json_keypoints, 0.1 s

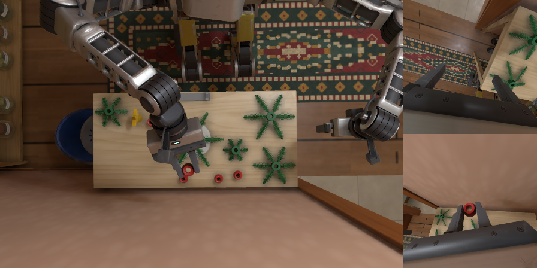R 546 -116 1134, 73 15 -67, 20 -98 0, 27. L 476 318 923, 0 0 -100, 0 -100 0, 110. Camera 478 -62 1836, -1 -2 -100, 7 100 -3
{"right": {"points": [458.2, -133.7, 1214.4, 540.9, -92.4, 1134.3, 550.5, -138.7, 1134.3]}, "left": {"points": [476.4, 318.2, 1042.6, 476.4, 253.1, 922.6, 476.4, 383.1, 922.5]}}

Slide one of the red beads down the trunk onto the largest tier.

{"right": {"points": [417.0, -120.5, 1210.4, 505.8, -106.3, 1130.3, 506.7, -126.3, 1130.3]}, "left": {"points": [476.3, 318.1, 1042.5, 476.4, 253.0, 922.6, 476.4, 383.0, 922.5]}}
